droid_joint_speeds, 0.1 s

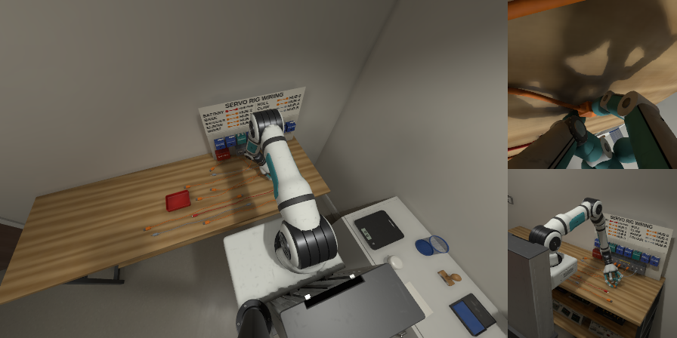R joints 3 71 86 135 -55 -25, 517 -170 17, -34 -56 -75, -39 -64 66, 38, tips 0 28 100, 11 -2 145, 16 22 108, -15 20 107, -16 -3 147. Torso joints 875. Camera 11 163 950, 53 -19 -83, -33 -95 0

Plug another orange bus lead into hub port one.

[0.00, -0.04, 0.04, 0.00, 0.00, 0.00, 0.76, 0.000, 0.000, 0.000, 0.000, 0.000, 0.000, 0.000, 0.000, 0.000, 0.000, 0.000, 0.000, 0.000, 0.000, 0.000, 0.001]
